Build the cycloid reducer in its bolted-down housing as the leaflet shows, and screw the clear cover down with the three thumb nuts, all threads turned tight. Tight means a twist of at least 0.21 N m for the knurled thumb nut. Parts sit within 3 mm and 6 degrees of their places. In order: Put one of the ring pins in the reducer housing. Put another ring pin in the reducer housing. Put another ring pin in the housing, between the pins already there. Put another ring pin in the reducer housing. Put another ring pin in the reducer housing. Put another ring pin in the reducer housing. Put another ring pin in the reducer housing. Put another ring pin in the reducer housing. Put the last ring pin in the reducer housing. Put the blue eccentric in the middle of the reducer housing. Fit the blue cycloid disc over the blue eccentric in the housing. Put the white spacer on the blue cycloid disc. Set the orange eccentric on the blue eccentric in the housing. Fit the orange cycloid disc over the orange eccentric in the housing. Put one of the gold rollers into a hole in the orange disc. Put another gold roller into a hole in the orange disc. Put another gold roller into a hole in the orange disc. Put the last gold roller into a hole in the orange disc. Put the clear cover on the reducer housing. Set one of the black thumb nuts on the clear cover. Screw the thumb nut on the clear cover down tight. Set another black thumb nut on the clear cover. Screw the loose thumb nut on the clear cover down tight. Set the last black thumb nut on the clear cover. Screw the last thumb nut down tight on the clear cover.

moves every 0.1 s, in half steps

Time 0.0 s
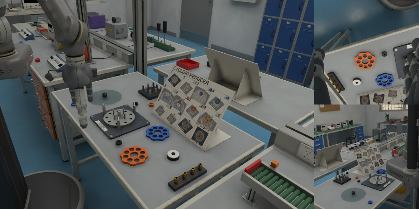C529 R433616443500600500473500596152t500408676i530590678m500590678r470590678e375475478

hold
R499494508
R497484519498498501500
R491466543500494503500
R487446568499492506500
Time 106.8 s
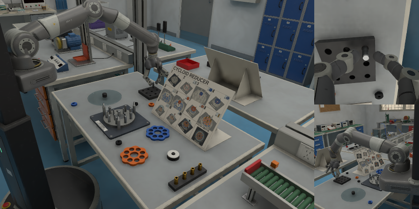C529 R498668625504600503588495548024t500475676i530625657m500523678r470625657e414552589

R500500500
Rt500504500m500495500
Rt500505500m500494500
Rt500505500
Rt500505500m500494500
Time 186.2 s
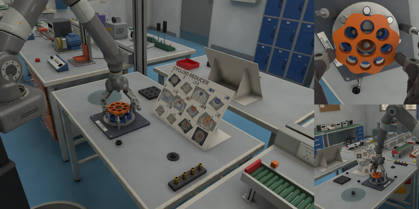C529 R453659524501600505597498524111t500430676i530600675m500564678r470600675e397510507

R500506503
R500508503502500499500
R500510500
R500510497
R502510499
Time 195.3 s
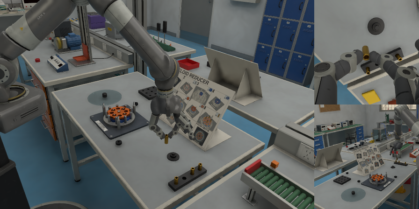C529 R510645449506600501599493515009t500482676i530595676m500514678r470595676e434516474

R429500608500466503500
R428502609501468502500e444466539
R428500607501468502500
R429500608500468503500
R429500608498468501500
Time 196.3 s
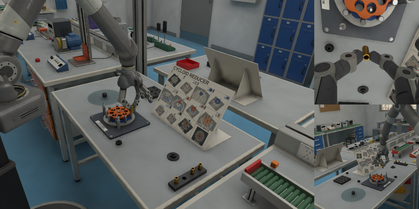C529 R470646508504600504571494570009t500482676i530595676m500514678r470595676e405502491

R441500590500474500500
R455504568500480500500
R467510547501484502500e484506523
R483526524e502514520
R494538509
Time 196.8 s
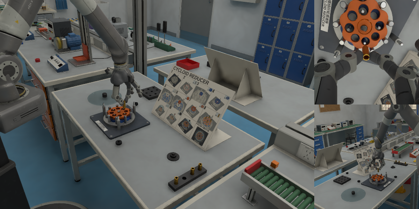C529 R460650522503600505560494580009t500482676i530595676m500514678r470595676e399503497

R500538500500500500500
R500526500
R500512500
hold
hold
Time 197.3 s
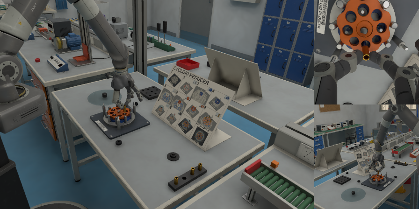C529 R460655522503600505560494580009t500482676i530595676m500514678r470595676e403506499

hold
R500502500
R500506500500500497500
R500508500
R498510501
R500510500
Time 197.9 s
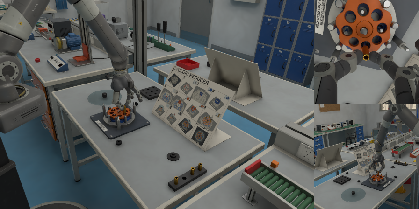C529 R460656522504600505560494580009t500482676i530595676m500514678r470595676e403507500

R500510500
R500508500
R500508500
R500510500
R500510500
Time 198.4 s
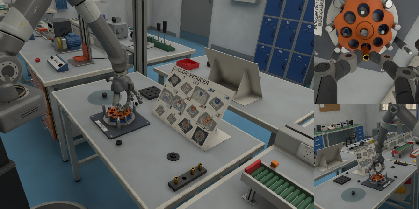C529 R460659522504600505560494580009t500482676i530595676m500514678r470595676e405508501

R500510500
R500510500
R500510500
R500508500
R500508500
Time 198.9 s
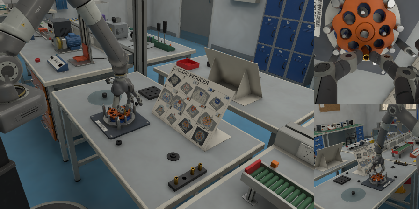C529 R460662522504600505560494580009t500482676i530595676m500514678r470595676e406510501

R500510500t500509497i500499500m500487495
Rt500503499i500499500m500495499
Rt500499500i500501500m500501500
Rt500498500i500501500m500502500
R500500500t500497499m500503499
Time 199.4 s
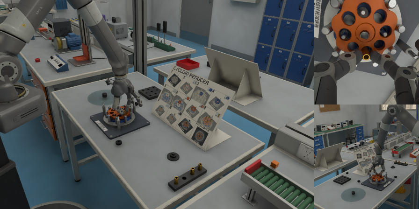C529 R460663522504600505560493580013t500480676i530596676m500516679r470595676e407511502

Rt500496499m500504499
Rt500496500
Rt500498500i500512494m500503500r500512494
Ri500519489r500519489
Ri500519489r500523486
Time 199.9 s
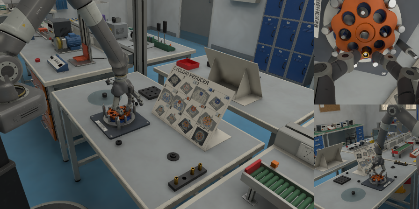C529 R460663522504600505560493580020t500477675i530605671m500520678r470605671e407511502

Ri500515489r500516489
Ri500511491r500511491
Ri500505495r500505495
R500498500i500503497r500505496
R500490500r500508493
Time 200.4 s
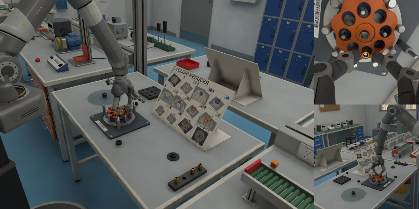C529 R460663522504600505560493580020t500477675i530617664m500520678r470619662e407510502

R500480500i500504497r500505496
R500462500r500504497
R502450499t500498500m500503500
R508456490500498500500i500505496
R517470479498494501500i500505495m500502500
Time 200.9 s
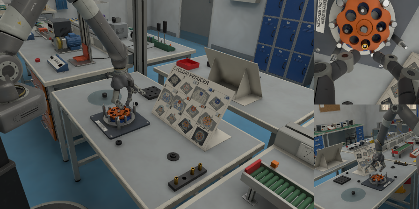C529 R461653521505600505559493580023t500476675i530621661m500522678r470624658e402505498

R533486460498490501500i500504496
R550496438500488500500i500504496
R565498418500484500500i500503497
R575498406500482500500
R579500401500480500500
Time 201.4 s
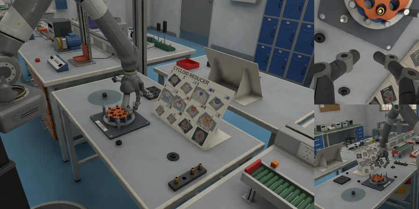C529 R476651503504600505548494587025t500475675i530620661m500523678r470624658e413505488

R581502399500480500500i500503497e558516450
R580500398500480500500e556520451
R578500399500480500500i500503497e555522447
R580500398500480500500i500503497e554526445
R581500399500480500500i500503497
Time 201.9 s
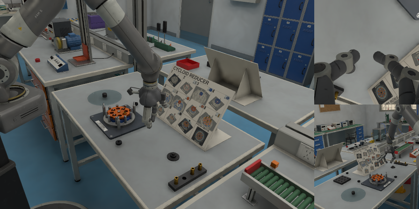C529 R498651476502600506530494595025t500475675i530618663m500523678r470624658e429510473

R579500401500480500500i500503497
R581500399500480500500
R580500398499480498500i500505496
R578500399499478498500
R579500401499480498500
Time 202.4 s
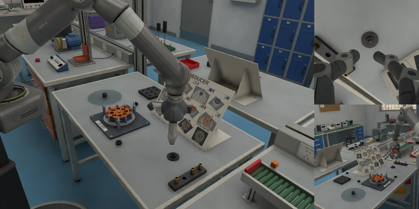C529 R520651448500600506509494599025t500475675i530618663m500523678r470624658e443522456

R577502404502482499500i500505496
R565510418502484499500i500505496
R551520433499486498500
R535536459499490498500
R521548478i500502498
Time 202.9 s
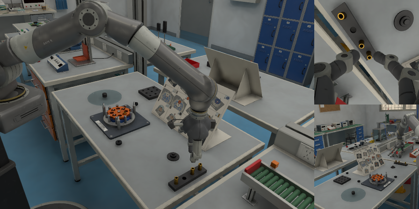C529 R536656428499600506495494600025t500475675i530623659m500523678r470624658e453539443

R509542491
R502526496
R498510501
R498502501499498498500
hold
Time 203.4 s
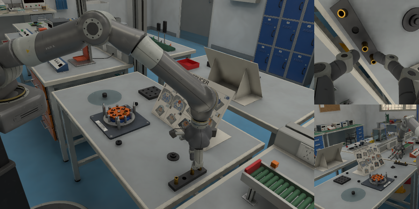C529 R537662426499600506494494600025t500475675i530623659m500523678r470624658e455543442

hold
R500504500
R499510498e500504507
R497518500
R498522501
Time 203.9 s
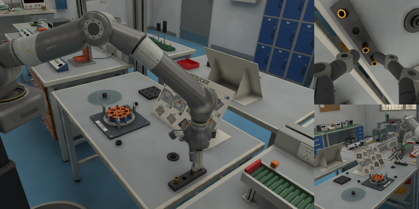C529 R537664426499600506494494600025t500475675i530623659m500523678r470624658e455544443

R500526500
R500526500
R500520500
R500510500
hold
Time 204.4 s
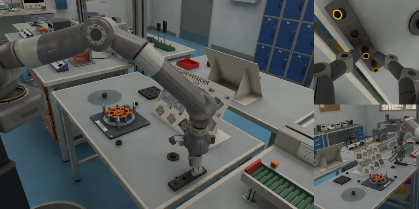C529 R537670426499600506494494600025t500475675i530623659m500523678r470624658e457548442

R498502501
Rt500503500i500502498m500496500
R500500500t500504500
Rm500495500
Rt500504500m500495500
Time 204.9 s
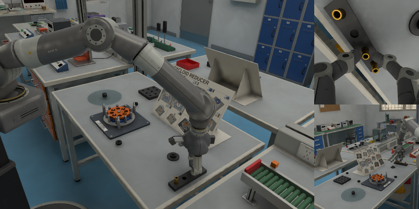C529 R537670426499600506494494600018t500478675i530622659m500519678r470624658e457548442

Rt500504500m500495500
Rt500504500m500495500
Rt500499500m500499500
Rt500503499i500501499m500494497r500499500
Rt500507497i500498502m500487494r500496503
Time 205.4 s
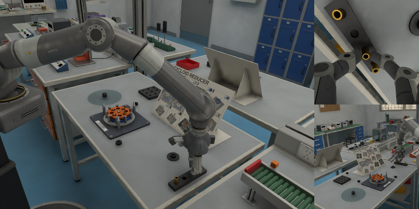C529 R537670426499600506494494600012t500480676i530622660m500515678r470621660e457548442

Rt500511496i500494505m500483493r500493506
Ri500492507m500485494r500493505
Rt500511496i500491506r500494504
Ri500493505r500495504
Ri500493505m500485494r500492505
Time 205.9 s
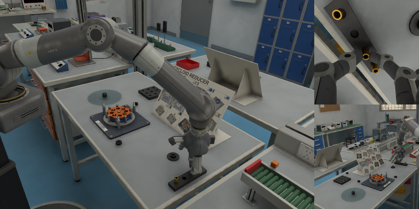C529 R537670426499600506494494600010t500481675i530610668m500514677r470611668e457548442

Ri500492505r500492505
R500498500i500495503r500495503
R500488500i500499500r500496502
R500474500i500498501r500496502
R498452501
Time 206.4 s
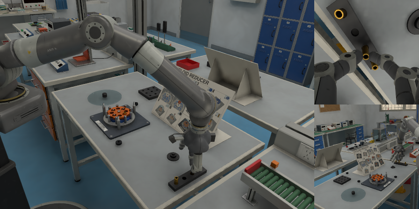C529 R537667426499600506494494600010t500481675i530604672m500514677r470602673e456546442

R498432501i500495502r500496502
R496420505
R489420512500498500500
R476434532500496500500i500495502r500497501
R460456555501492502500
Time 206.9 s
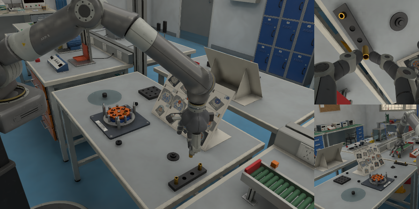C529 R533647431500600506492494599010t500481675i530597675m500514677r470597676e450532445

R444478581501488502500
R431492597498484501500r500498501
R424498607498482501500e457446557
R420498612500482500500e456452555
R419500611501482502500
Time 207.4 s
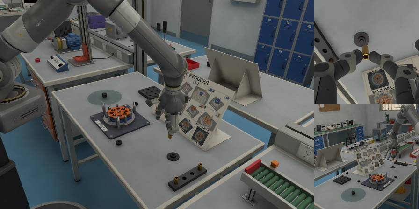C529 R513646459500600506476495597009t500481675i530595676m500514677r470595677e438516458

R419500608500482503500
R420500609500482503500
R422498611501482502500
R422498611500482500500
R420500609500482500500
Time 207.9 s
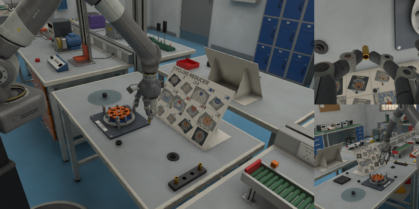C529 R491646489499600505460495591009t500481675i530595676m500514677r470595677e426507469

R419500611500482503500
R420500612500482503500
R422500611501484502500e461490549
R420498609501484502500
R423500606501482502500
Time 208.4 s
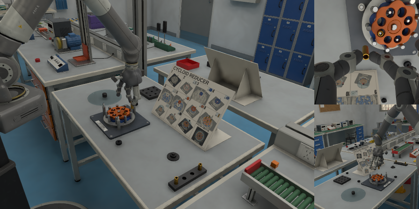C529 R469646520497600505446494584009t500481675i530595676m500514677r470595677e415503482

R430500595500484500500
R445502575500488500500
R460508555503490500500
R480526531
R494540512
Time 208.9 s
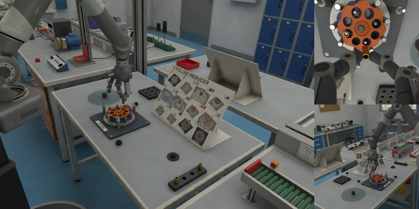C529 R457650535497600505438494578009t500481675i530595676m500514677r470595677e410505490

R498538504
R498526501500500500500
R499512498
hold
hold
hold
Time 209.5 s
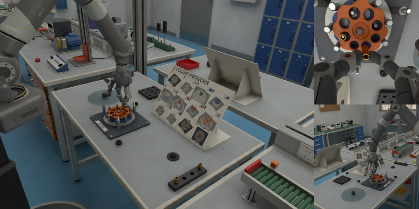C529 R457655535496600505438494578009t500481675i530595676m500514677r470595677e413508493

R500500500
R500504500497500500500
R502508499
R500508500
R500508500
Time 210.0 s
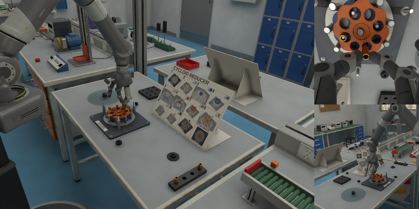C529 R457656535497600504438495578009t500481675i530595676m500514677r470595677e413509494

R500510500
R500510500
R500510500
R500510500
R500510500
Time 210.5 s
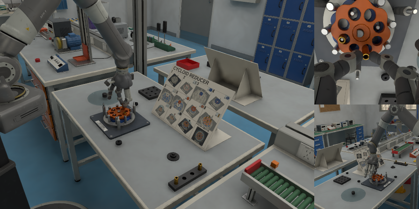C529 R457659535497600504438495578009t500481675i530595676m500514677r470595677e415510495

R500510500
R500508500
R500508500
R500510500
R500510500
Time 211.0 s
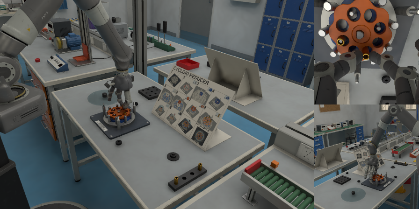C529 R457662535497600503438495578009t500481675i530595676m500514677r470595677e416512496

R500510500
R500508500t500506498m500493498
Rt500501500m500499500
Rt500498500m500501500
Rt500497500m500502500
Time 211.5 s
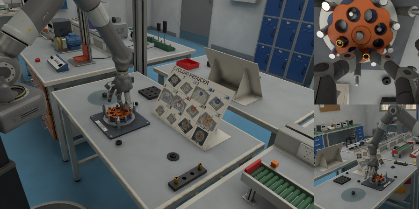C529 R457663535497600504438495578013t500480676i530595676m500516678r470595677e416513496

Rt500497499m500502499
Rt500498500
Rt500499500i500513493m500504500r500514493
Ri500517491r500519490
Ri500517490r500517490
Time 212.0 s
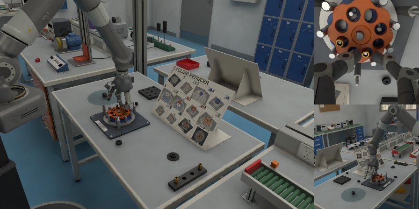C529 R457663535497600504438495578019t500478675i530608669m500520678r470609669e416513496

Ri500515489r500512491
Rt500499500i500513490r500509493
Rr500510491
Ri500506496m500501500r500508494
R500496500i500503498
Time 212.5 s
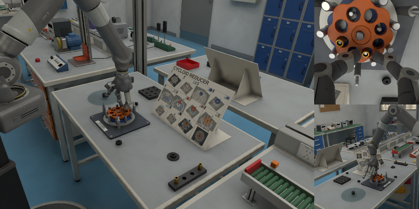C529 R457663535497600504438495578020t500477675i530624658m500521678r470623658e416513496

R500486500
R500470500
R500454500
R503452493t500498500m500502500
R507462485498502501500
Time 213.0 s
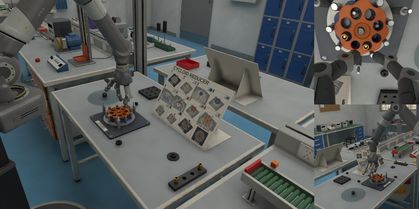C529 R458653534497600504438495578022t500476675i530625657m500522678r470624657e413508493

R516478467498506501500
R528490446500510500500
R541498422500514500500e514492468
R550500401500516500500e522494462
R557500389500518500500e528496453
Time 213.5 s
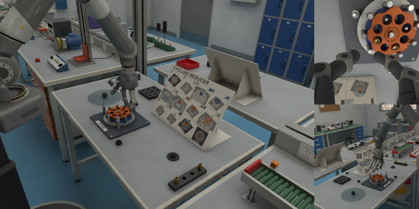C529 R468651515497600504448495585025t500475675i530625657m500523678r470624657e415505484

R559500385500518500500e529498451
R558500384500518500500e529502451
R557500387500520500500
R557500387500520500500
R559500385500520500500
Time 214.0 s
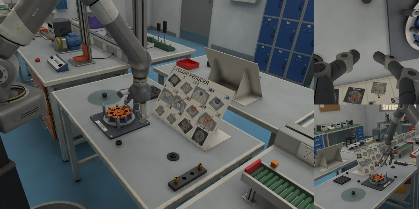C529 R484651483498600505464495593025t500475675i530625657m500523678r470624657e424505470

R559500385500520500500
R558500384499518498500
R558500384499518498500
R557500387500520500500
R557500387500520500500
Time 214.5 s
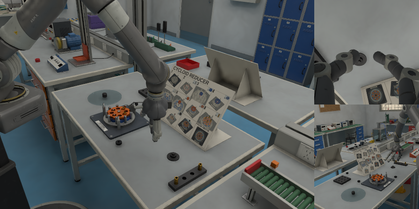C529 R501651452498600506482494598025t500475675i530625657m500523678r470624657e433510456

R559500385499518498500e533530457
R559500385499518498500e533534457
R557500389500520500500e534540454
R551504396500518500500
R544512413500514497500
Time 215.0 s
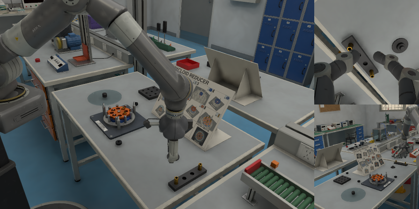C529 R516652422499600506499494600025t500475675i530625657m500523678r470624657e442520443

R533526435499510498500
R518542460499506498500
R511546480499504498500
R504534495
R500518500
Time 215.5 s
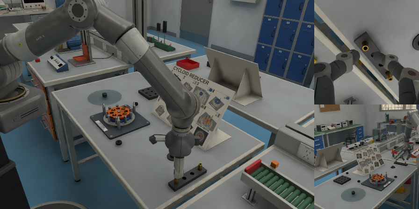C529 R520662414500600506504494600025t500475675i530625657m500523678r470624657e448530437

R498506501
hold
hold
R501504502
R501510502
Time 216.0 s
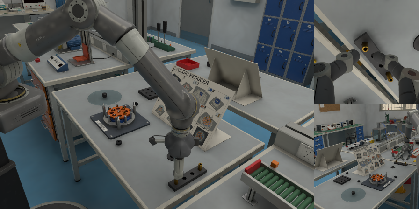C529 R520663414500600505504495600025t500475675i530625657m500523678r470624657e449531437

R498518501
R498526501
R500528500
R500526500
R500520500
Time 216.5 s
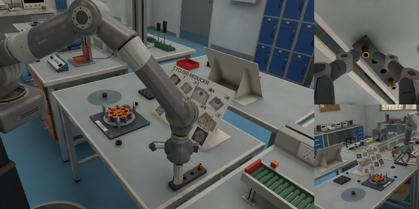C529 R520670414500600506504494600025t500475675i530625657m500523678r470624657e451535437

R500512500
R500504500
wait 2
R500500500t500503500m500496500
Rt500504500
Rm500496500
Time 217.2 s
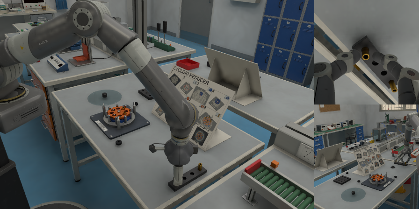C529 R520671414500600505504495600020t500477675i530625657m500520678r470624657e451536436

Rt500504500m500496500
Rt500504500m500496500
Rm500496500
Rt500504500m500496500
Rt500501500m500497499
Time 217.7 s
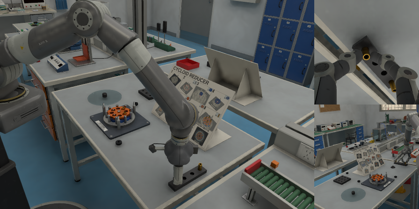C529 R520671414500600505504495600012t500481676i530625657m500516678r470624657e451536436

Rt500505498i500497502m500491496r500495504
Rt500509496i500493506m500484493r500493506
Rt500510496i500492506m500484493r500493506
Rt500511496i500492506m500484494r500492506
Ri500492506r500492506
